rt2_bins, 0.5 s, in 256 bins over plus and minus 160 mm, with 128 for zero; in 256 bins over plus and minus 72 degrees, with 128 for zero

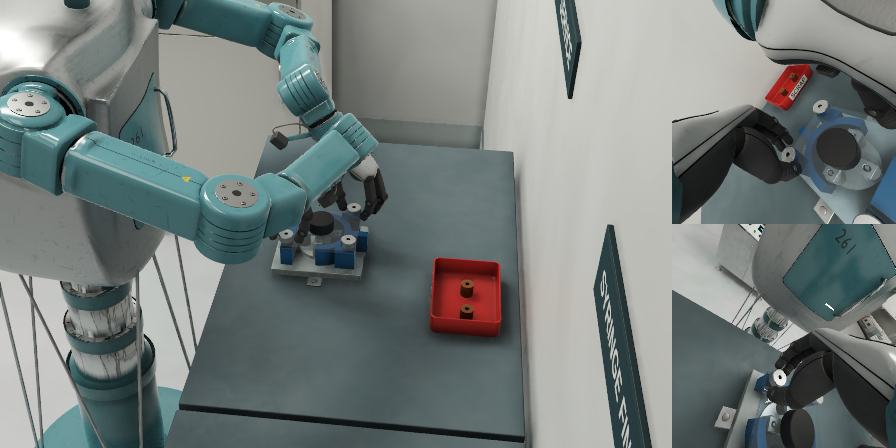R 368 -42 73, 0 0 -100, -96 28 0, 28, tips 15 25 124, 23 68 125, 6 68 125. L 473 45 72, 0 0 -100, -94 34 0, 28, tips 15 -25 125, 24 -69 125, 7 -68 126. Base. Camera 600 -1296 1062, -9 79 -61, 99 12 0

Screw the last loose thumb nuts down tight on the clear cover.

0 128 128 127 128 128 122 244 128 133 128 128 126 128 128 125 128 128 128 128 128 128 122 243 128 125 128 128 136 128 128 135 128 128 128 128
